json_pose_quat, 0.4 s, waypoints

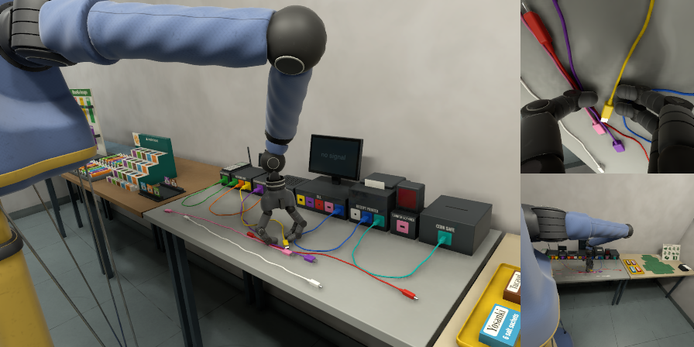R 482 -553 4, -7 -9 -99, 78 -62 0, 26, tips 0 -26 159, 15 22 159, -15 23 160. Base. Camera -368 -1119 570, 77 56 -31, 57 -82 -9
{"arm": {"position": [0.482, -0.553, 0.004], "rotation": [0.024, 0.899, 0.434, -0.052], "gripper": 0.026, "thumb": [0.000, -0.026, 0.159], "index": [0.015, 0.022, 0.159], "middle": [-0.015, 0.023, 0.160]}, "base": [0.000, 0.000, 0.000]}

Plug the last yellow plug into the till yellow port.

{"arm": {"position": [0.479, -0.559, 0.001], "rotation": [0.024, 0.903, 0.425, -0.056], "gripper": 0.027, "thumb": [0.000, -0.025, 0.160], "index": [0.015, 0.026, 0.162]}}
